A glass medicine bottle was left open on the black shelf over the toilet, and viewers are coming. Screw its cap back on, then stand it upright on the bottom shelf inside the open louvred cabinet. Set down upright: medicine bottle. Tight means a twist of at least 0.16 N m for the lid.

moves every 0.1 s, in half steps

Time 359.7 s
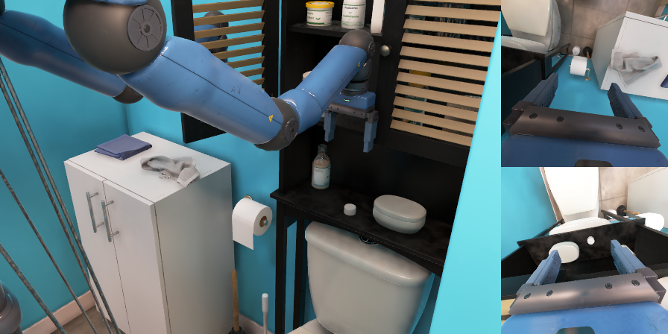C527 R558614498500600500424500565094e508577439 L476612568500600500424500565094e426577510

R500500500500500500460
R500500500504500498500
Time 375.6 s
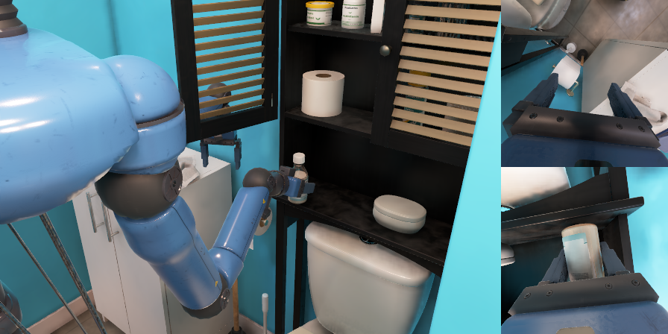C527 R533660529555543572421500561058e474657418 L476662568500600499402500518094e426627510

R440514421500498500500 L500504496501470498460
R445538427500496500500 L505512487503468499460
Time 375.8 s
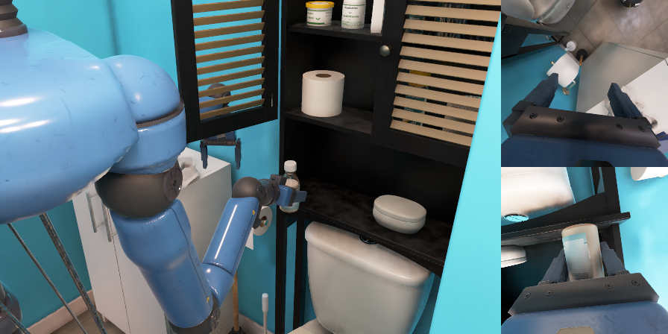C527 R527662521554543572420500560058e470661409 L476663567500600500400500505094e426627510

R458564441501492498500 L515526474502466501460
R476586458500490500500 L524546459500464500500
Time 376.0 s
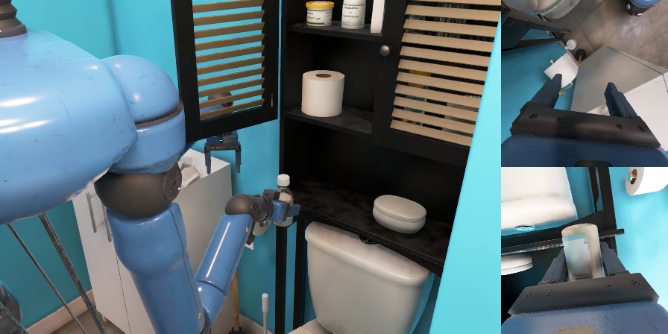C527 R523668516553542574418501558058e466663400 L477665565500600500400500495082e426629508

R487600471500490500500 L530562444500464500471
R490604478500490500500 L535570435500464500500
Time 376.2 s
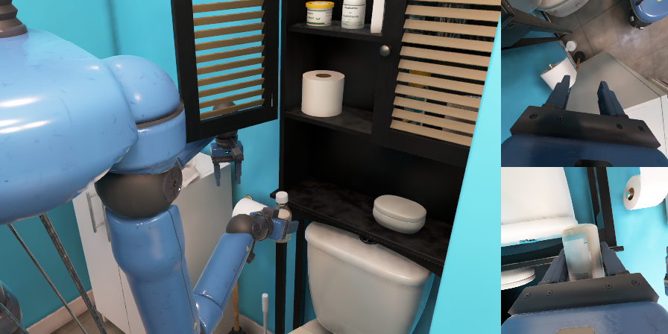C527 R522682512549542576416501554058e464664394 L482674557500600500402500478053e427633503

R490602481500488500500 L539566428500462500500
R490602481502488501500 L544556421500462500500
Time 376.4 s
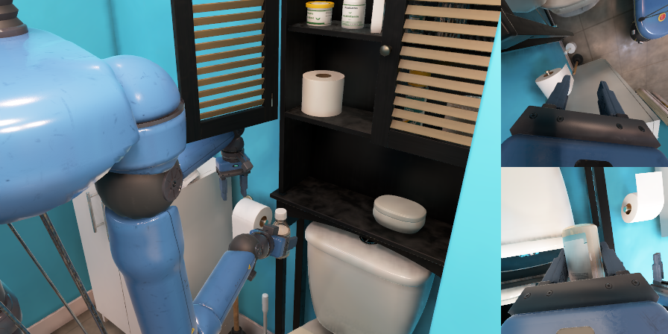C527 R521694510545542579413500550058e463665391 L486682549500600500407500464053e427636498

R491598479500490500500 L548538417500464500500
R492588482500490500500 L553520413501464498500
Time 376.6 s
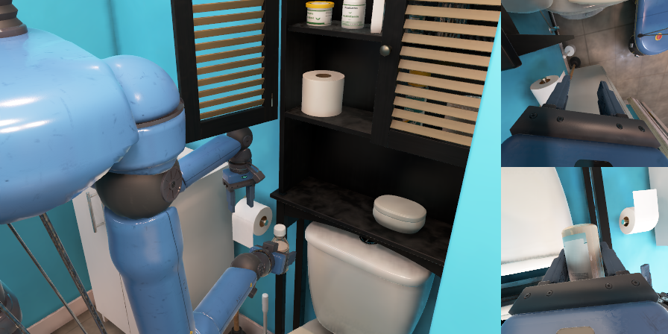C527 R520705508542542580411500547058e463665390 L492686539499600500413500451053e429638493

R493574484499492502500 L557508410499464497500
R495548488499496502500 L558502409498464499500
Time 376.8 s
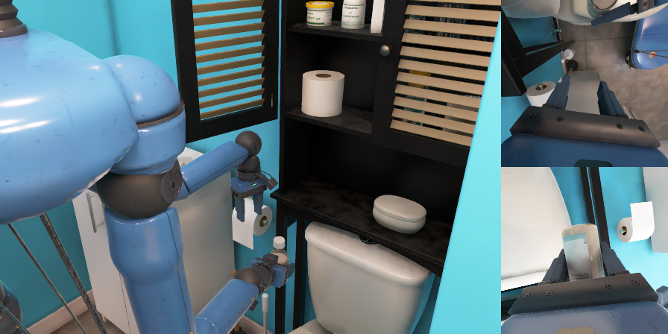C527 R519713506540542581410500544058e463665389 L499686529500600500421500439053e431639488

R497524494500498500500 L556498408500462500500
R498508499 L558498409500462500500
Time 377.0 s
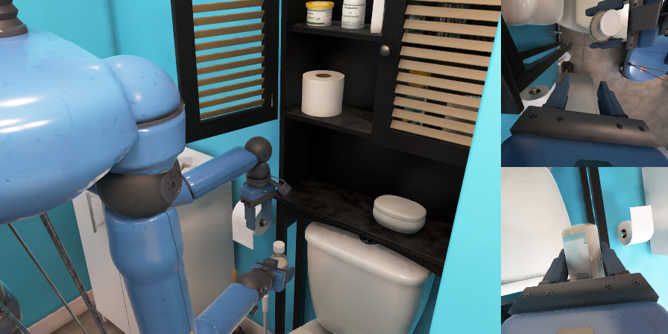C527 R519715506540542581410500544058e463665390 L505686519500600500430500428053e434639484

L557498410500464500500
L555498414500464500500
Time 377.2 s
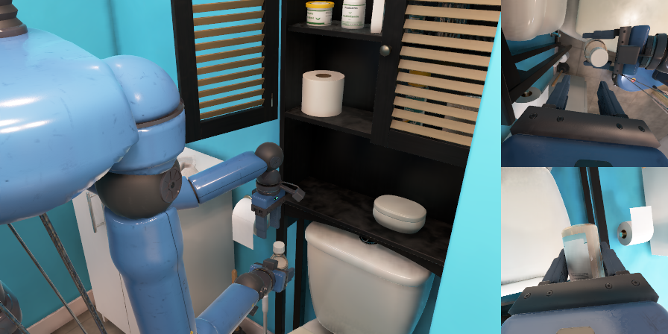C527 R519715506540542581410500544058e463665390 L511686509499600500441500419053e438638479

L543506430498466499500
L526518460499472497500
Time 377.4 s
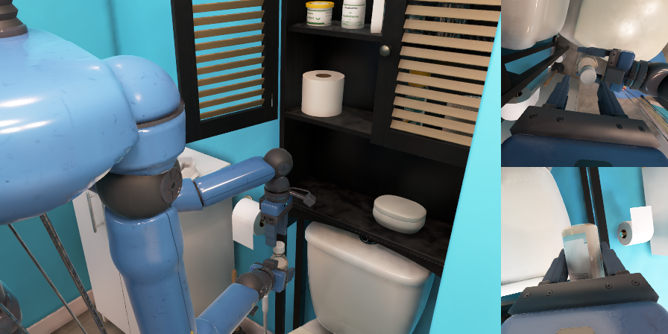C527 R519715506540542581410500544058e463665390 L516687502500600500452500413053e441636476

L511528481501478498500
R498498499 L501528494500486500500
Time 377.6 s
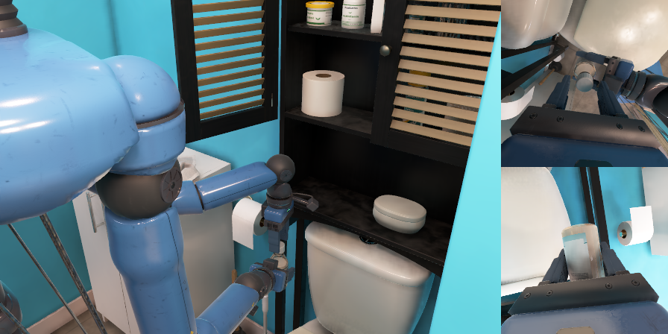C527 R519715506540542581410500544058e463665390 L517691501500600500458500409053e441636475

L498520499
L500510500
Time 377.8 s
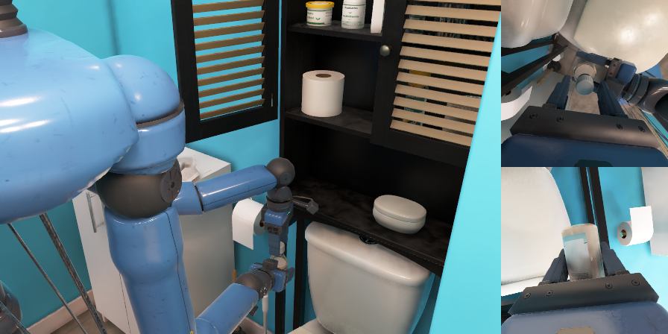C527 R519715506540542581410500544058e463665390 L517693501500600500459500409053e441636475

hold
hold
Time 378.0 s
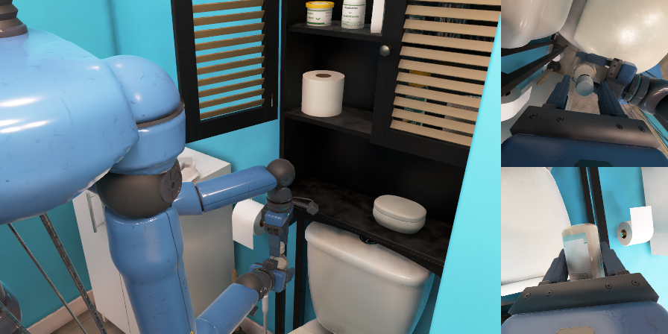C527 R519715506540542581410500544058e463665390 L517693501500600500459500409053e441636475

hold
hold
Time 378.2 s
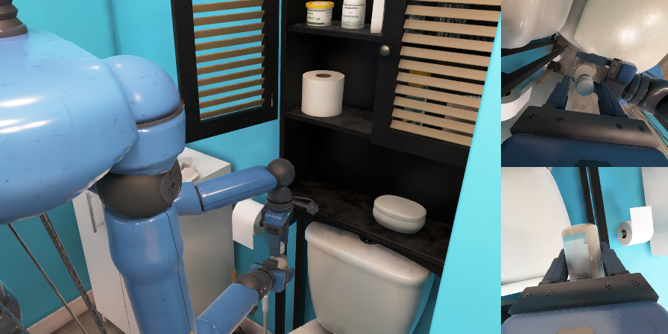C527 R519715506540542581410500544058e463665390 L517693501500600500459500409053e441636475

L497498501500498500476
hold
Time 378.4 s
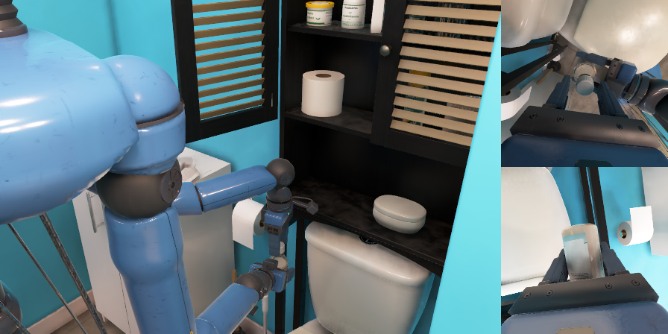C527 R519715506540542581410500544058e463665390 L517693501500600500460500408050e441636475

hold
hold
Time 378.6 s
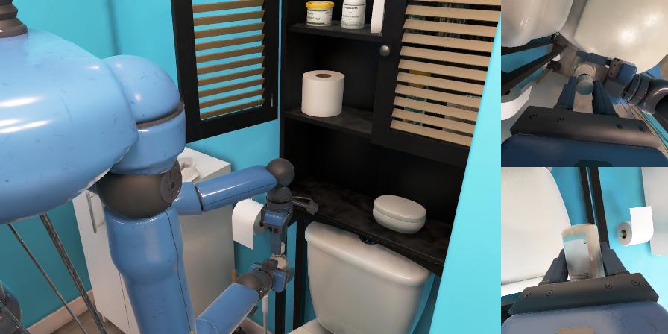C527 R519715506540542581410500544058e463665390 L517693501500600500460500408032e441636475

L500500500500504500500
L500500500500526500500
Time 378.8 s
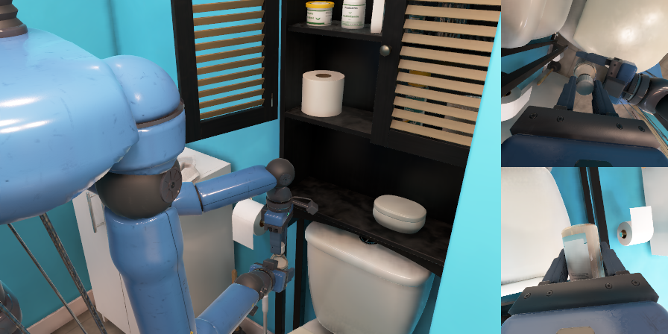C527 R519715506540542581410500544058e463665390 L517693501500600500459500409032e441636475

L500500500500552500496
L500500500500578500500
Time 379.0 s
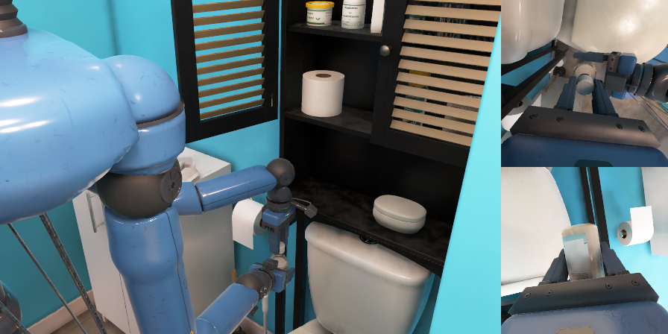C527 R519715506540542581410500544058e463665390 L517693501500600500436500423032e441636475

L500500500500598500500
L498500499500606500500
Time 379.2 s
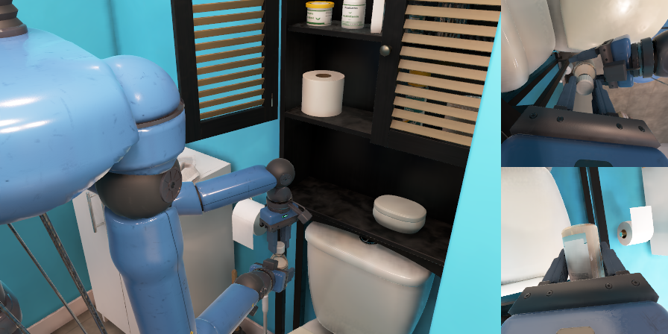C527 R519715506540542582410500544058e463665390 L517693501500600500411500454032e441636475

L498500499500608500500
L498500499500608500500
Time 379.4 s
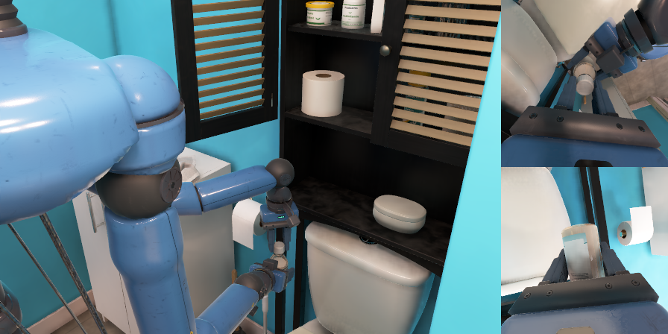C527 R519715506540542582410500544058e463665390 L517693501500600500400500494032e441636475

L498500499500610500500
L498500499502610501500
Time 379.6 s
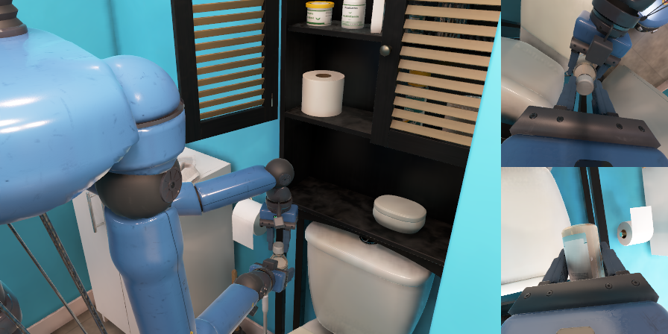C527 R519715506540542581410500544058e463665390 L517693501501600500407501535032e441636475

L498500499501608503500
L498500499501608503500
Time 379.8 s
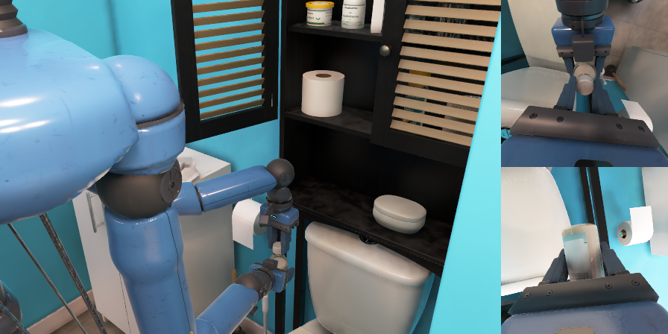C527 R519715506540542582410500544058e463665390 L517693501500600500422501562032e441636475

L497500501502608501500
L497500501502608501500
